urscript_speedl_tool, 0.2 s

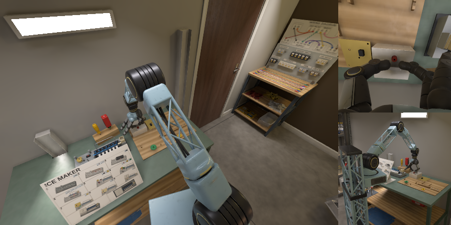R -267 827 713, 0 100 0, -83 0 -56, 19, tips 0 -22 158, 30 121 160, 0 20 160, -30 123 158. Base. Camera 928, 0 69 73, 100 0 0

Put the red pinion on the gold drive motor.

speedl(in_tool([0.002, 0.001, 0.022, 0.00, 0.00, 0.00]), a=5)
rq_move(223)
set_thumb([0.000, -0.003, 0.005])
set_index([0.000, 0.000, 0.000])
set_middle([0.000, 0.003, 0.010])
set_ring([0.000, 0.005, 0.000])
set_base([0.000, 0.000, 0.00])
